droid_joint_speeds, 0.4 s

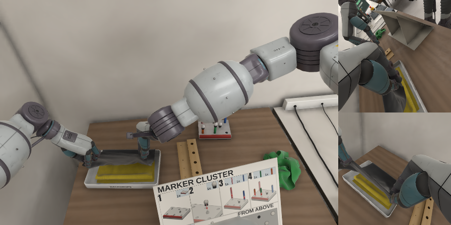R joints 111 8 -112 106 50 -64 117, 603 244 248, -6 25 -97, 100 3 -5, 0, tips 19 47 154, 26 61 154, 6 59 154. L joints 88 69 -84 85 123 -76 -102, 633 446 231, 14 -3 -99, 30 95 1, 0, tips 18 -51 153, 33 -61 155, 6 -66 157. Torso joints 531. Base. Camera 28 240 931, 73 -14 -66, -24 -97 -6

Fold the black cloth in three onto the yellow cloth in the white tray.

[0.00, -0.01, 0.00, 0.00, 0.01, 0.00, 0.00, 1.00, 0.000, 0.000, 0.000, 0.000, 0.000, 0.000, 0.000, 0.000, 0.000, 0.00, 0.01, 0.00, 0.01, 0.00, 0.00, 0.00, 1.00, 0.000, 0.000, 0.000, 0.000, 0.000, 0.000, 0.000, 0.000, 0.000, 0.000, 0.000, 0.000, 0.000]
